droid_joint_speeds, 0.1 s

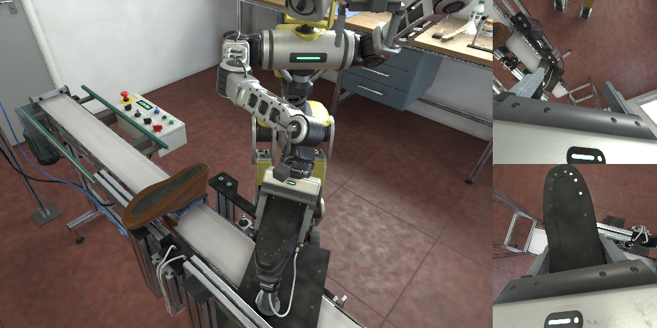R joints 98 6 -97 39 73 -76 -127, 698 -137 289, 48 -22 -85, -31 -95 6, 82. L joints 141 21 -91 79 136 -113 67, 344 77 548, 0 0 -100, 0 100 0, 110. Torso joints 462. Camera 1134 -218 842, -76 2 -65, 2 100 1

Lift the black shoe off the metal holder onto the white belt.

[0.10, -0.04, 0.07, -0.10, 0.03, -0.10, -0.11, 0.35, 0.00, 0.01, 0.00, 0.02, 0.00, 0.00, 0.01, 0.00, 0.001]
